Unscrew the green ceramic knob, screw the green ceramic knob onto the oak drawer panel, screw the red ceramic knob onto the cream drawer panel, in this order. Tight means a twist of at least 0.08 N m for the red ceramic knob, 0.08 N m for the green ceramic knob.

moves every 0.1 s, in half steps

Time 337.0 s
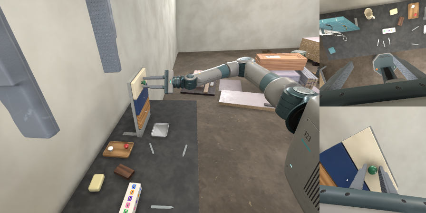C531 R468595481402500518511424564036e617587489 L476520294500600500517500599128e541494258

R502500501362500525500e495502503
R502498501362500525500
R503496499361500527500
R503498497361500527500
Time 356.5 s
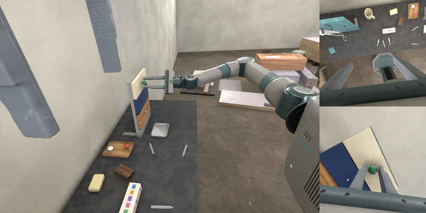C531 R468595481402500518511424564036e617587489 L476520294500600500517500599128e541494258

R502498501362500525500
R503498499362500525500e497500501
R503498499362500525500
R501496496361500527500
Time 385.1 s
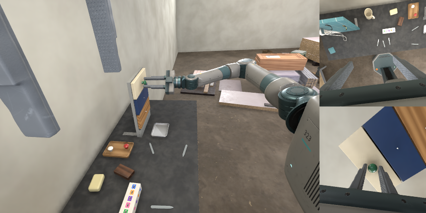C531 R469595481402500518486563423036e618589489 L476520294500600500517500599128e541494257

R501496498361500527500
R501496498362500525500
R501496498362500525500
R501498496362500525500e496502501
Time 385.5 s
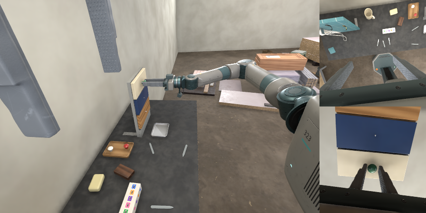C531 R469595481402500518482485403036e618590489 L476520294500600500517500599128e541494257

R501498496361500527500 Le495506509
R501498498370500525500e495502503
R503498499408500519500
R503496499451500509500
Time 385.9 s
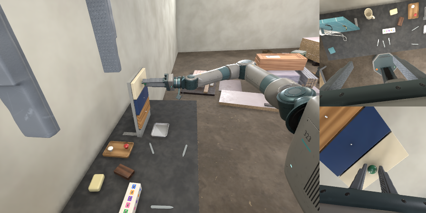C531 R469595481402500518489421440036e618591489 L476520294500600500517500599128e541494258

hold
R501496496496500501463
hold
hold
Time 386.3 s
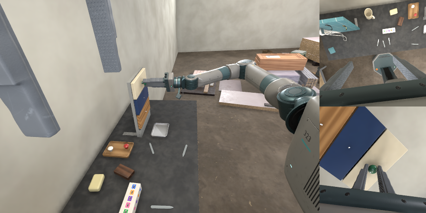C531 R469595482402500518490416446029e618590489 L476520294500600500517500599128e541494258

R501494496
R501494496509500499500
R501494496547500492500
R501494496589500485500
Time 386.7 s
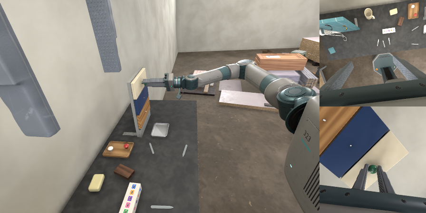C531 R469595482402500518488425435028e618590489 L476520295500600500517500599128e541494258

R501494496621498478500
R502492494634498476500
R502492494638498475500
R502492494640498476500
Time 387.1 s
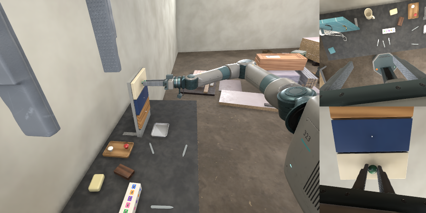C531 R469596482402500518482494402028e618590489 L476520295500600500517500599128e541494258

R502492492640498476500
R502492492640498476500
R502492492638498475500
R503492490638498475500
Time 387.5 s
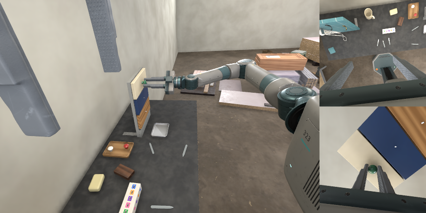C531 R469595482402500519487570430028e618590489 L476520295500600500517500599128e541494258

R503492490638496475500
R503494490641496474500
R504494489641496474500e499492502
R504494489639498473500e498490499 Le494504506
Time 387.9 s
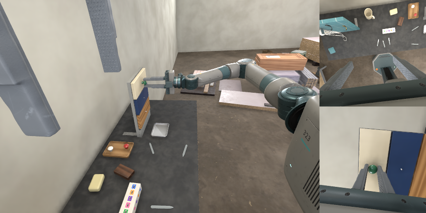C531 R469595482402500518499600493028e618589489 L476520295500600500517500599128e541494258

R504496489639498473500
R506496489639498473500
R506496489639498473500
R506496489639498473500
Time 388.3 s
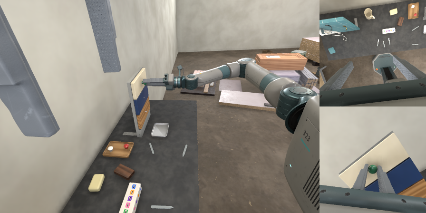C531 R469595482402500519514565575028e618588489 L476520295500600500517500599128e541494258

R506498489639498473500
R506498489639498473500
R505498491639498473500
R507498492639498473500
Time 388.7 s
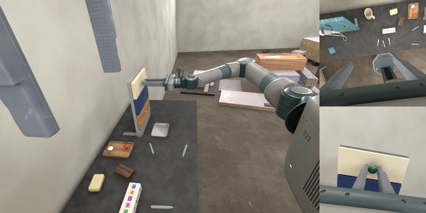C531 R469595482402500518518487597028e618588489 L476520294500600500517500599128e541494258

R507498492639498473500
R507498492639498473500
R509498492639500473500
R508498494632500475500
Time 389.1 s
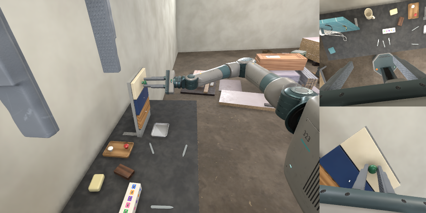C531 R469595482402500519511418556028e618587489 L476520294500600500517500599128e541494258

R508496494594500482500
R508496494
hold
R508496494
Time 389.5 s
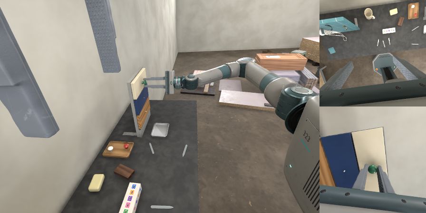C531 R469595482402500519505404529028e618587489 L476520294500600500517500599128e541494258

R508496494502498501500
hold
hold
R508496494500500500500
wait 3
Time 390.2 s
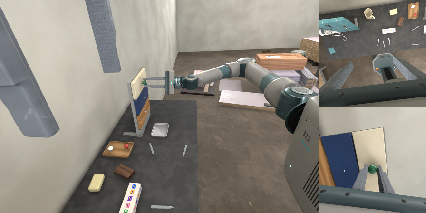C531 R469595481402500518505404528028e618587489 L476520294500600500517500599128e541494258

R508496494453500508515
R508496494408500517508
R508496494374500525500
R503500499364500525500
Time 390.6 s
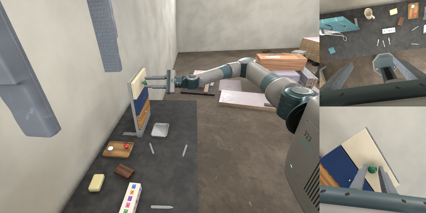C531 R471595481402500518513431571036e619588489 L477519294500600500517500599128e541494258

R498500499362500525500
R498500499362500525500
R501498498362500525500
R503496497361500527500
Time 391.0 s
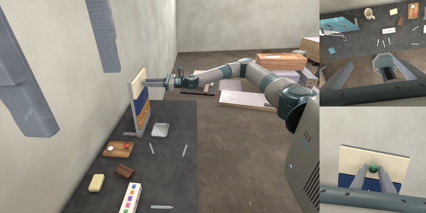C531 R470595481402501518518507598036e619588489 L476520294500600500517500599128e541494258

R503496497361500527500
R501496496361500527500
R499498497362500525500
R499498497362500525500
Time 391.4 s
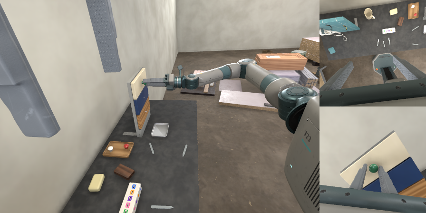C531 R470595481401500517511578561036e619589489 L476520294500600500517500599128e541494258

R501498498362500525500
R503496499362502525500e495500503
R503496499362502525500
R501496498361500527500
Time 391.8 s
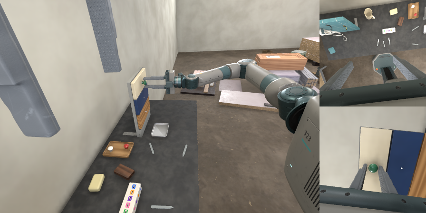C531 R470595481402500517497599484036e619590489 L476520294500600500517500599128e541494258

R501498496361500527500
R501498498361500527500
R501496498362500525500
R501496498362500525500
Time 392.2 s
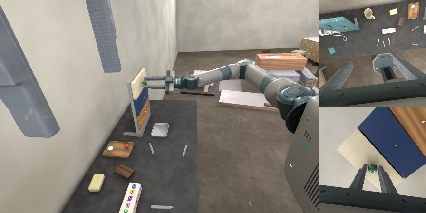C531 R469595481402500517485554417036e619591489 L476520294500600500517500599128e541494258

R501496498362500525500
R501498498362500525500e496502501
R501498498361500527500 Le497504510
R503496499361500527500
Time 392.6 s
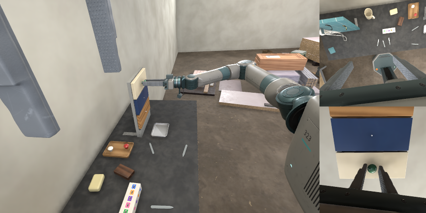C531 R469595481402500518483474405036e618591489 L476520294500600500517500599128e541494258

R503498497362500525500e497504501
R501498496369500523500
R501496496407500516500
R501496496451500509500
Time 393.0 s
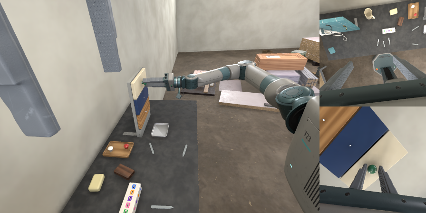C531 R469595481402500518489419443036e618592489 L476520294500600500517500599128e541494258

hold
R503498499497500501463
hold
R501494496
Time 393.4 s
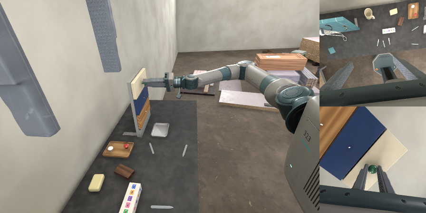C531 R469595482402500518490416446028e618592489 L476520295500600500517500599128e541494258

hold
R501494496508500501500
R501494496546500494500
R501494496589500485500
R503494497621500478500
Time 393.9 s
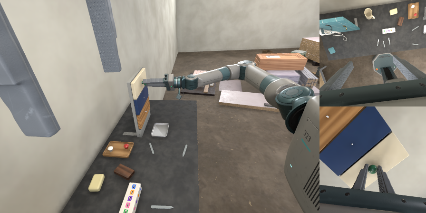C531 R469595482402500518487431429028e618592489 L476520294500600500517500599128e541494258

R504492495634500476500
R504492495638498477500
R504492495638498475500
R502492492638498475500
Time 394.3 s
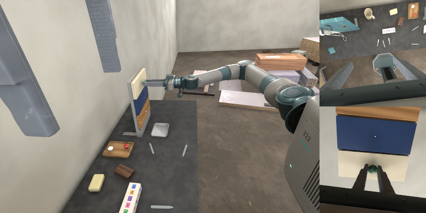C531 R469596482402500518482504402028e618591489 L476520295500600500517500599128e541494258

R502492492640498476500
R502492492640498476500
R503492490640498476500
R505492491638498475500
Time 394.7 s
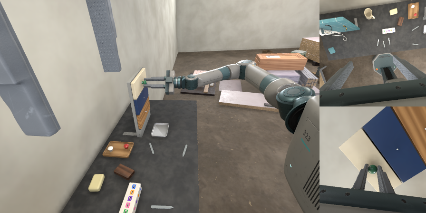C531 R469595482402500519488577437028e618591489 L476520295500600500517500599128e542494258

R505494491639498473500e500490500 Le494504506
R505494491639498473500
R506494489641498474500
R506496489641496474500
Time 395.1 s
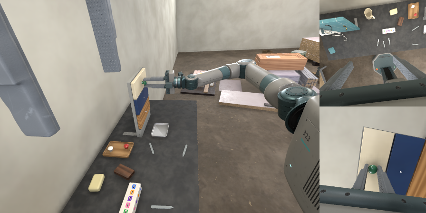C531 R469595482402500519502599514028e619589489 L476520295500600500517500599128e542494258

R506496489639498473500
R506496489639498473500
R506496489639498473500
R506498489639498473500
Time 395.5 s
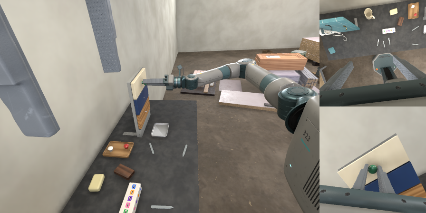C531 R469595482402500518515556581028e619589489 L476520295500600500517500599128e542494258

R506498489637498473500
R507498492637498473500
R507498492639498473500
R507498492639498473500
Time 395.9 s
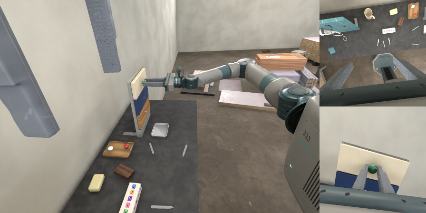C531 R469595482402500518518477596028e619589489 L476520294500600500517500599128e542494258

R509498492639498473500
R509498492638498475500
R509498492632498475500
R508496494594500482500
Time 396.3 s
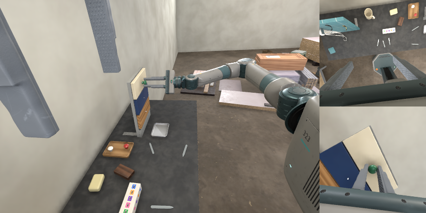C531 R469595482402500518509413548028e619588489 L476520294500600500517500599128e542494258

R508496494551500491500
hold
hold
hold
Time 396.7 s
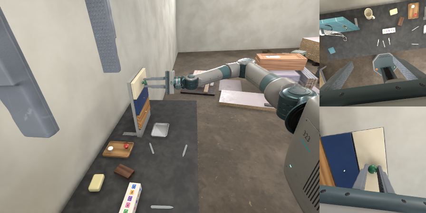C531 R469595481402500518505404528028e619588489 L476520294500600500517500599128e542494258

hold
R508496494453500508515
R508496494408500517508
R508498496374500525500
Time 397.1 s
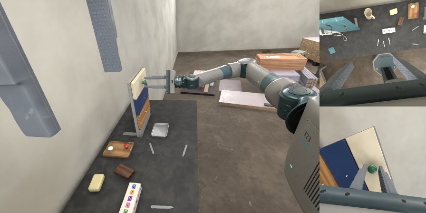C531 R470595481402500518509413548036e619588489 L476520294500600500517500599128e542494258

R501500498364500525500
R498500499362500525500
R499498497362500525500
R501496498361500527500
